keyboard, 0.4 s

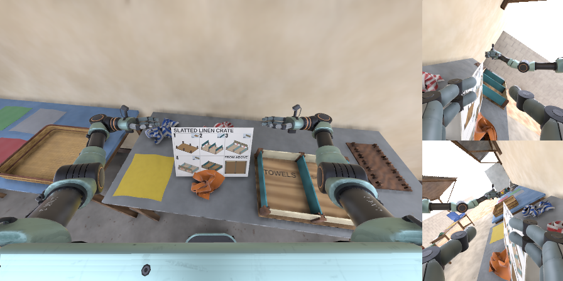R 257 456 452, -100 0 0, 0 50 87, 46, tips 0 -32 145, 12 31 146, -12 31 146. L -260 457 452, 100 0 1, 0 -50 -87, 46, tips 0 32 145, 12 -31 146, -12 -31 146. Base. Head 0 52. Camera 789, 0 79 61, 100 0 0

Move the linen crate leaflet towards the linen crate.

R> f36 L> f36 s1
